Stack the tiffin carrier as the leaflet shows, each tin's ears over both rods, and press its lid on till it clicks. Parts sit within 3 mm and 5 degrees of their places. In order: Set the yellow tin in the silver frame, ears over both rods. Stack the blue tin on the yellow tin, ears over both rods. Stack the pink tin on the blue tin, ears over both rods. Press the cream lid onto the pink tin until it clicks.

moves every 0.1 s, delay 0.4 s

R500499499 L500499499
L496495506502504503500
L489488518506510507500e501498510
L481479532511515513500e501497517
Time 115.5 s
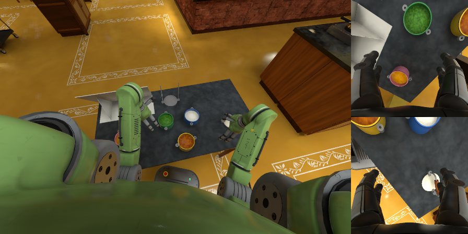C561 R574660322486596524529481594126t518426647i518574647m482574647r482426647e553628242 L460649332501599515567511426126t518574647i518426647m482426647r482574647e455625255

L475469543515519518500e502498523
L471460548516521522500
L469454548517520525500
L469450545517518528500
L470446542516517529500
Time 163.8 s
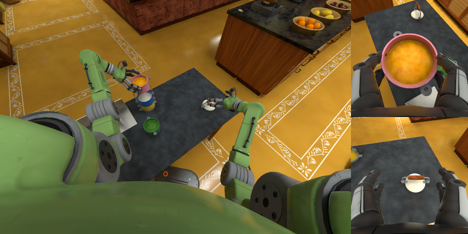C561 R571654371466558574591500542126t518429647i518571647m482571647r482429647e560630255 L442639388570571510514500401101t518560648i518443647m482445648r482556648e430602312

L501512498
L501513498
L500514498
L500515498
L500513498
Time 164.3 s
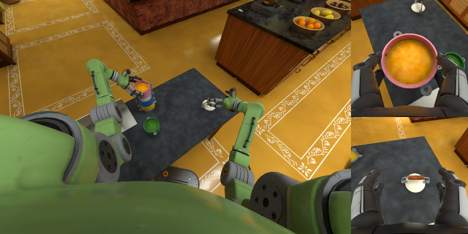C561 R571654371466558574591500542126t518429647i518571647m482571647r482429647e560630255 L442651388570571509514500401101t518560648i518443647m482445648r482556648e431608311

L501510498
L501505498
hold
hold
hold
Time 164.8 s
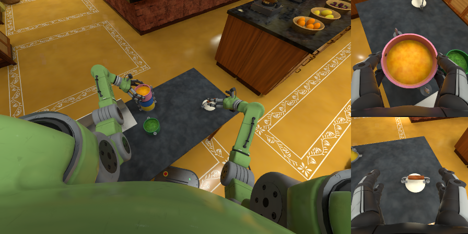C561 R571654371466558574591500542126t518429647i518571647m482571647r482429647e560630255 L442659388570571509514500401101t518560648i518443647m482445648r482556648e430611311

Lt500472501i500547495m500544495r500455495
Lt500490501i500516501m500515501r500484501
L501500498t500501500i500499500m500499500r500501500
Lt500501500i500499500m500499500
Lt500501500i500499500m500499500r500501500
Lt500502500i500499500m500499500r500502500
Lt500506500i500495501m500495501r500506501
Lt500509499i500488500m500487500r500512500
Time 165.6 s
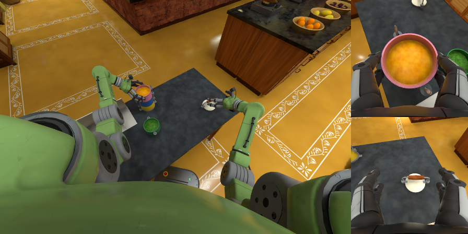C561 R571654371466558574591500542126t518429647i518571647m482571647r482429647e560630255 L442661388569571510514500401106t519562648i518440647m482442647r482558647e430612312

Li500491499m500489499r500509499
Lt500503499i500496499m500494499
L500498499
L500497499
hold
hold
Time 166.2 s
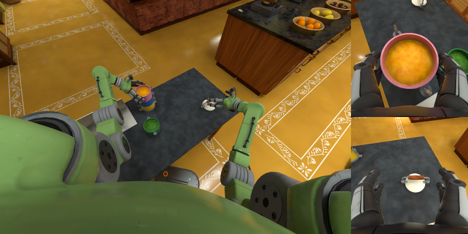C561 R571654371466558574591500542126t518429647i518571647m482571647r482429647e560630255 L442661388569571510514500401126t519571647i518429647m482430647r482569647e430612311

Rm500501500r500499500 L501497498
R501500499499497498500t500506500i500495500m500495500r500505500 L500490498
R501502500499494495500t500512500i500489500m500489500r500511500 L498480498
R502503501498491492500i500489499m500490499r500511499 L496467498
R502506501497488489500t500508499i500490499m500491499r500510499 L494457498
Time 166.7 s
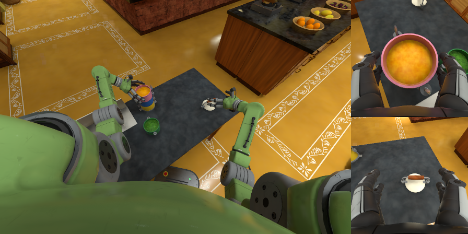C561 R571654371466558574591500542126t518429647i518571647m482571647r482429647e560630255 L442661388569571510514500401126t519572646i518429647m482429647r482570647e430612311

R502505502497486487500t500505499i500489499m500490499r500510499 L491451496500498500500e495480500
R502506502498486487500t500505500i500488500m500488500r500512500 L488451491500495499500
R502506502499486487500t500506500i500487500m500488500r500513500 L481457483500490497500
R501507502499486486500t500507500i500487500m500488500r500513500 L475464475501486494500
R501506502501486486500t500508500i500487500m500488500r500512500 L471468471501484494500
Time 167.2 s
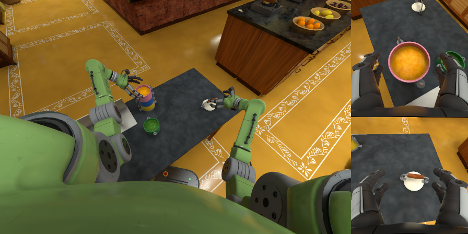C561 R571656372463564568584492553100t518441647i518558647m482560647r482442647e562628260 L440648388569571510514500401126t519572646i518429647m482429647r482570647e430606311

R501506501502487486500t500508500i500488500m500488500r500512500 L470470469501484494500
R502507501502487486500t500509500i500489500m500488500r500512500 L469473469502483494500
R502507502503487485500t500509500i500495500m500490500r500505500 L468476469502483494500
R502508503504487486500t500511500i500496500m500495500r500505500e499500503 L469483470502484495500e498505473
R502508502505487486500t500512500m500496500 L471492471502486496500
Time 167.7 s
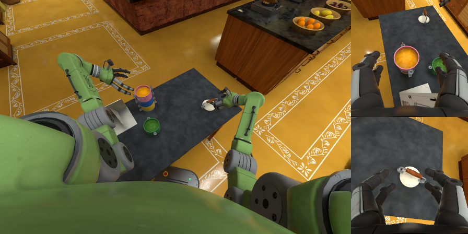C561 R571660373464574557563474573071t518452647i518539646m482542646r482460646e564627267 L429628379569567525534501406126t519572646i518429647m482429647r482571647e427602300

R502508502507487487500t500504500i500492499m500492499r500508499 L478501477502490496500
R501508502508488487500t500514497i500476493m500476493r500524493 L485505484502493497500
R502509502509488487500t500501500i500499500m500499500r500501500 L492504491
R502509502510488488500t500501501i500508502m500508502r500493502 L497501496500499500500
R502510501511488489500
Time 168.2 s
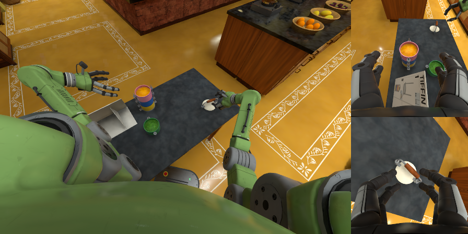C561 R572665375471579554535456583045t518468647i518529646m482529647r482471646e564627269 L413617365564560548560500420126t519572646i518429647m482429647r482571647e426603284

R502510501512488490500i500506501m500506501r500494501
R503510501513489491500
R503511501514489493500
R502510501514489494500
R503510501514490495500
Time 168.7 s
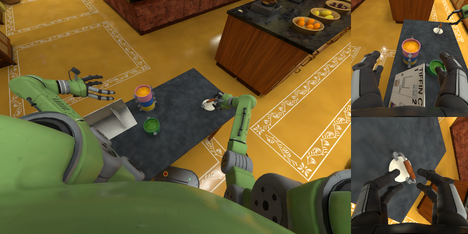C561 R573670376475575561505438578037t518473647i518526646m482526647r482475646e562631266 L409618361562558553565500424126t519572646i518429647m482429647r482571647e427605280

R503508501511492497500
R502505500508495499500
R501501500505497499500
hold
hold
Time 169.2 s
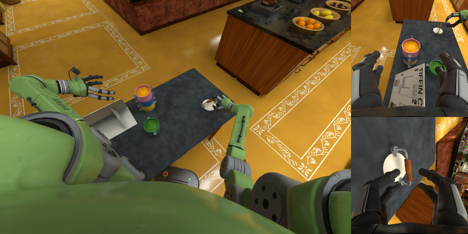C561 R574674378471564571483423562039t518473647i518527646m482528647r482473647e562636262 L409618361562558553565500424126t519572646i518429647m482429647r482571647e427605281

hold
R497505505500501501500
R495511512
R493515516
R493514516
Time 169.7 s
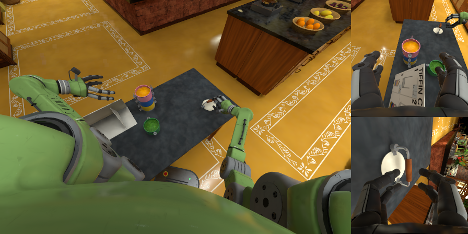C561 R574676378468557575477418552039t518473647i518527646m482528647r482473647e563637261 L409618361562558553565500424126t519572646i518429647m482429647r482571647e427605280

R494512513
R495508510
R498504504
R500501500
hold
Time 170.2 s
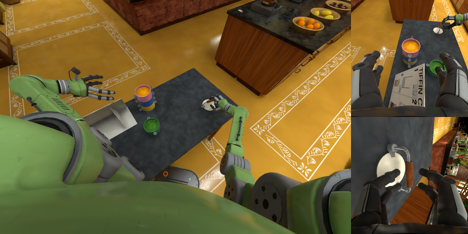C561 R572681384468557575478418553039t518473647i518527646m482528647r482473647e563636266 L409618361562558553565500424126t519572646i518429647m482429647r482571647e427605281

hold
Rt500506500i500495500m500495500r500505500
R500500500
Rt500506500i500495500m500495500r500505500
R500500500t500506500i500495500m500495500r500505500
R500500500t500506500i500495500m500495500r500505500
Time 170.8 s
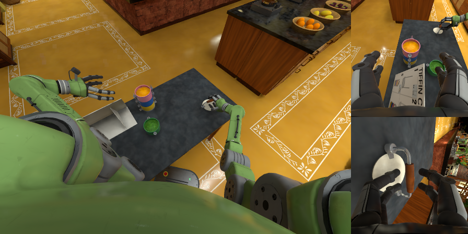C561 R570684388468557575478418553039t518473647i518527646m482528647r482473647e564636269 L409618361562558553565500424126t519572646i518429647m482429647r482571647e427605280

R500500500t500506500i500495500m500495500r500505500
Rt500506500i500495500m500495500r500505500
R500498500t500501499i500495500m500495500r500505500
Ri500500499m500500499r500505500
Rt500504498i500498499m500497499r500502499
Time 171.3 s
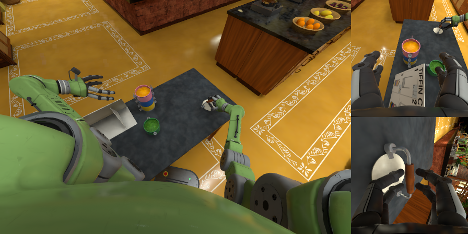C561 R570685388468557575478418553023t518482647i518521646m482521647r482479647e564635269 L409618361562558553565500424126t519572646i518429647m482429647r482571647e427605280

Rt500518493i500480491m500479491r500520491
Rt500530485i500462479m500461478r500536478
R501497498t500536477i500452466m500452466r500546466
R499489498
R496478499i500454467m500454467
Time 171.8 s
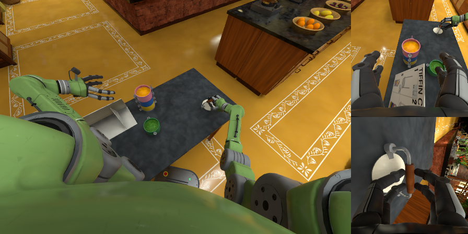C561 R570685388468557575478418553017t518484647i518518647m482518647r482484647e564635270 L409618361562558553565500424126t519572646i518429647m482429647r482571647e427605280

R487467499
R477460499500499500500r500544467
R468459499500498500500
R462461499500498500500e489499498
R458464499500498500500
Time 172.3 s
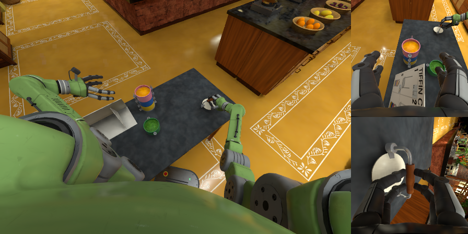C561 R569681388468557575478418553012t518488646i518516646m482515646r482487646e563635269 L409618361562558553565500424126t519572646i518429647m482429647r482571647e426605280

R457465499500497501500
R457465499
R457466499500497500500
R456467499501497500500
R455468498
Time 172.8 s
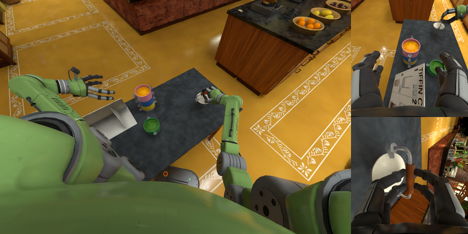C561 R552660388467558574476418553012t518488646i518516646m482515646r482487646e558634266 L409618361562558553565500424126t519572646i518429647m482429647r482571647e427604281

R455469498500498501500
R454470498500497501500
R453473499500497500500
R451476499500497500500
R449480498500497500500
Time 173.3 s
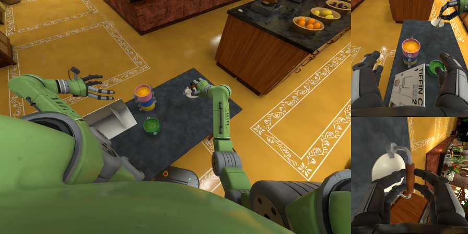C561 R529643388464557573475418551012t518488646i518516646m482515646r482487646e552630268 L409618361562558553565500424126t519572646i518429647m482429647r482571647e427604280

R448484498500497501500
R447487498501497501500
R447491498501497500500
R447495498500497500500
R446497498500497500500
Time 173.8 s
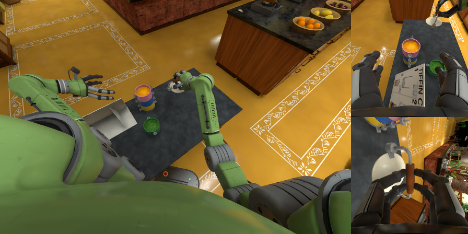C561 R503630388460558571472418551012t518488646i518516646m482515646r482487646e544625274 L409618361562558553565500424126t519572646i518429647m482429647r482571647e427604280

R446501498500497500500
R447503498500497501500
R450506497500497501500
R455507497501497501500
R465506498501498500500
